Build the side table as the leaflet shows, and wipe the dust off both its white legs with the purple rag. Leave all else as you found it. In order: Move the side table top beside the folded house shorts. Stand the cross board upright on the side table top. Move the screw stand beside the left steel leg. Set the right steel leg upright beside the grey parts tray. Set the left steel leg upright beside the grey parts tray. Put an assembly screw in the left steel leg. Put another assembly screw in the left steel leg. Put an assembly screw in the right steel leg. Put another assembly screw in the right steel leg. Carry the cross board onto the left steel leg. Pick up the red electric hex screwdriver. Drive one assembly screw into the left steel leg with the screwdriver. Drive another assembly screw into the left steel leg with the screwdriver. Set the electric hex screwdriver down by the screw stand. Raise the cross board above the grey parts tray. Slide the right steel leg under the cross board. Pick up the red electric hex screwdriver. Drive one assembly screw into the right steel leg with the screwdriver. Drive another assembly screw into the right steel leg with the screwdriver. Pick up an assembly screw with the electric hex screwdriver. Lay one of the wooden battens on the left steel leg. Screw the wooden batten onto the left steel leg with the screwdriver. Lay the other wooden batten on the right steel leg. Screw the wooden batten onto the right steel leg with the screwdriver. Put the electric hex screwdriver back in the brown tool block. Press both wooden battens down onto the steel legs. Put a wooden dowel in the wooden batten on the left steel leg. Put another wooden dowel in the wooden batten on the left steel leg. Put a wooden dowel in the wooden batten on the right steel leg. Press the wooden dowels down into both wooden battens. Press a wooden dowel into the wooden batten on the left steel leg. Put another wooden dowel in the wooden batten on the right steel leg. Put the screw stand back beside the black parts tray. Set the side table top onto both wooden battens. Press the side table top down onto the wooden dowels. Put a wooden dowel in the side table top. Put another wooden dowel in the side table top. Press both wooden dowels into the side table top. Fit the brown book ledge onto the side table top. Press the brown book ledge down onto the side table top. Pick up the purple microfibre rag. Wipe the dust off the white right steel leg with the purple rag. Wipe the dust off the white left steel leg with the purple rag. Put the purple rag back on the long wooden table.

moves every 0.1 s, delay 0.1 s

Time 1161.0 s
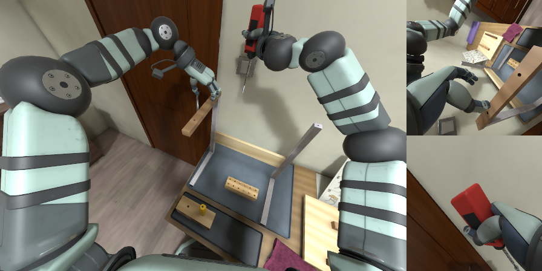C548 R536528386438510578578496563006t516528600i516550602m504543601r490550601e592557293 L504566357514595527409501542050t513493604i520430605m505429605r492466555e447527296 E506548

B506462461
B506456455
B507450451
B507446446
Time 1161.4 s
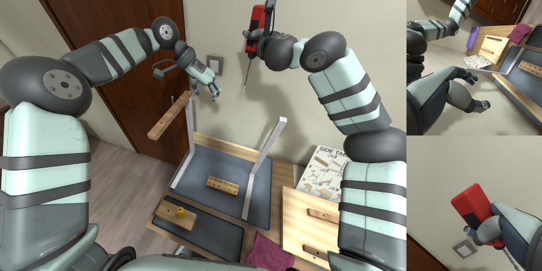C548 R536528386438510578578497563006t516528600i516550602m504543601r490550601e595557291 L504566357513596526410501543050t513493604i520430605m505429605r492466555e450527297 E506548

B507442442
B507439438
B508437436
L502499496 B508435435
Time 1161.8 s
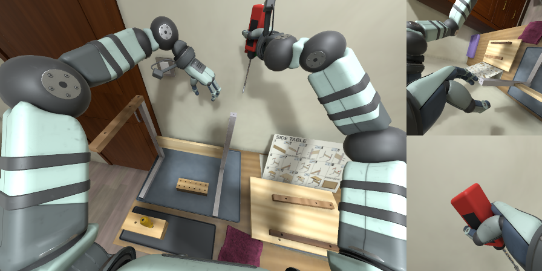C548 R536528386438510578578497563006t516528600i516550602m504543601r490550601e590557292 L503566357514595526409501543050t513493604i520430605m505429605r492466555e445527295 E506548

B508435435
B508435435
Rm500497499r500495498 B508436435
B508438437
